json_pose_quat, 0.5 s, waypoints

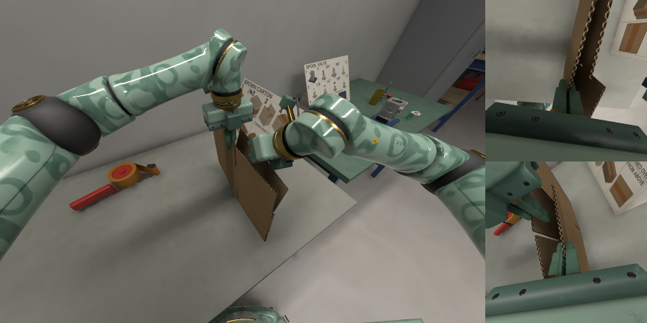R 456 -52 276, 50 40 -76, 35 -90 -25, 3. L 512 11 275, 0 0 -100, 36 -93 0, 3. Base. Head -3 46. Camera 157 -4 570, 69 -4 -72, -5 -100 0
{"right": {"position": [0.456, -0.052, 0.276], "rotation": [0.175, -0.930, -0.132, -0.296], "gripper": 0.003}, "left": {"position": [0.512, 0.011, 0.275], "rotation": [0.001, 0.983, 0.183, -0.003], "gripper": 0.003}, "base": [0.000, 0.000, 0.000], "head": [-0.054, 0.800]}

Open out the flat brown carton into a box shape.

{"right": {"position": [0.472, -0.102, 0.276], "rotation": [0.174, -0.930, -0.130, -0.297], "gripper": 0.000}, "left": {"position": [0.436, 0.038, 0.275], "rotation": [0.003, 0.984, 0.178, 0.000], "gripper": 0.000}}
